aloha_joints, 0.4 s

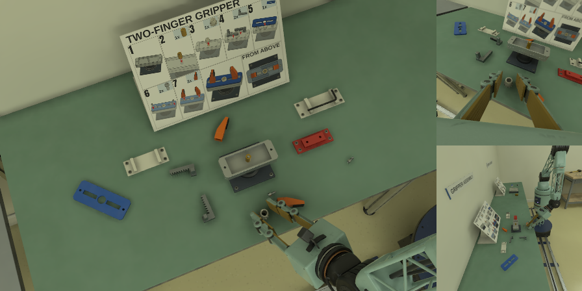R joints -48 52 115 -103 47 -16, 737 429 42, 73 -25 -63, -31 -95 0, 43. Torso joints 164. Base. Camera 680 740 1244, 20 -31 -93, -85 -52 -1
[-0.840, 0.910, 2.013, -1.797, 0.818, -0.281, 0.24, 0.164, 0.000, 0.000, 0.000]

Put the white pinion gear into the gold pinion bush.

[-0.838, 0.912, 2.014, -1.805, 0.816, -0.275, 0.24, 0.164, 0.000, 0.000, 0.000]
